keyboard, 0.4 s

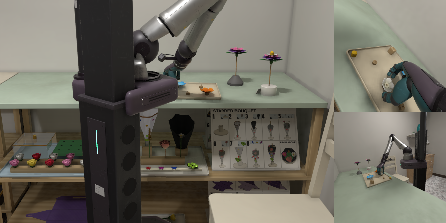R 13 428 1618, -4 100 8, -42 -9 90, 48, tips 15 15 124, 24 78 126, 6 79 125, -10 40 66, -21 39 60. Base. Camera 1243, 0 31 95, 100 -1 0

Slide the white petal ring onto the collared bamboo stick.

> f1 x5 thumb 0 5 1 index 0 -6 0 middle 0 -5 1
